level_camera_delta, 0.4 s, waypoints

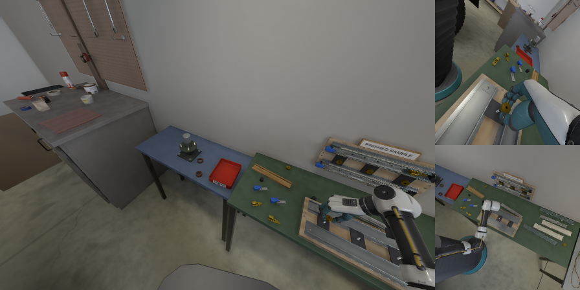R 467 627 272, 0 100 0, -85 0 53, 16, tips 15 32 124, 24 63 125, 6 62 125, -10 43 56, -22 42 51. Base. Camera 698, 0 64 77, 100 0 0

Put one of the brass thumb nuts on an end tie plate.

R500514500500500500485t503521493i498488496m500489496r500500500l500500500 B500500500
